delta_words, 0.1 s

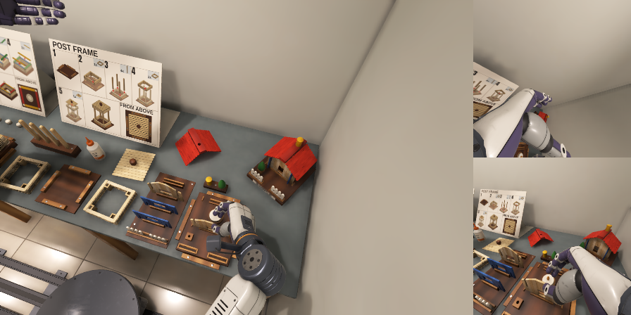R -33 645 228, -55 81 21, 23 -9 97, 19, tips 16 30 125, 23 63 125, 7 64 126, -9 40 66, -21 39 59. L -365 224 475, 94 -1 -35, -33 -33 -88, 96, tips 15 12 123, 21 -106 124, 4 -106 125, -13 -107 122, -28 -104 102. Base. Camera 766, 2 83 55, 100 -3 0

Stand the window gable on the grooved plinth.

R left 20 up 35 away 16 tipnear 1 open 1i500501500m500501500r500500499l499500499 L right 0 B500500500
